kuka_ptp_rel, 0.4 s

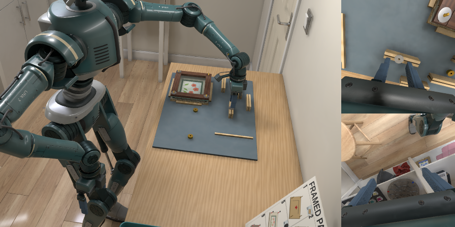R joints 71 87 -123 129 -130 54 -123, 222 -352 16, 0 -1 -100, 1 100 -1, 110. L joints 82 39 -106 66 -87 68 -138, 556 299 72, 0 -1 -100, -26 96 -1, 38. Torso joints 458. Base. Camera 702 -1020 1003, -25 75 -61, 94 34 4

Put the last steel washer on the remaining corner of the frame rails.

L: PTP_REL {A1 -1.59, A2 -0.46, A3 -0.30, A4 -0.97, A5 -0.70, A6 -1.66, A7 0.14}
